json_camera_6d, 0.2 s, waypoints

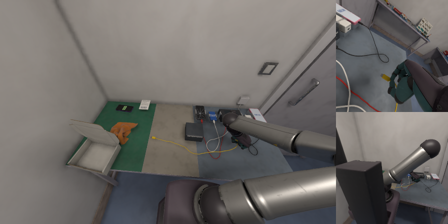R 424 195 689, 1 67 75, 94 24 -23, 0, tips 16 39 107, 19 52 109, 7 45 64, -10 43 56, -22 41 51. Base. Camera 729, 0 -68 -73
{"arm": {"position": [0.424, 0.195, 0.689], "rotation": [0.330, -0.707, 0.626, 0.944, 0.239, -0.227], "gripper": 0.000, "thumb": [0.016, 0.039, 0.107], "index": [0.019, 0.052, 0.109], "middle": [0.007, 0.045, 0.064], "ring": [-0.010, 0.043, 0.056], "little": [-0.022, 0.041, 0.051]}, "base": [0.000, 0.000, 0.000]}

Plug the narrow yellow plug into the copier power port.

{"arm": {"position": [0.488, 0.184, 0.722], "rotation": [0.209, -0.735, 0.645, 0.978, 0.158, -0.136], "gripper": 0.000, "thumb": [0.021, 0.064, 0.088], "index": [0.025, 0.028, 0.088], "middle": [0.007, 0.045, 0.064], "ring": [-0.010, 0.043, 0.056], "little": [-0.021, 0.041, 0.051]}, "base": [0.000, 0.000, 0.000]}
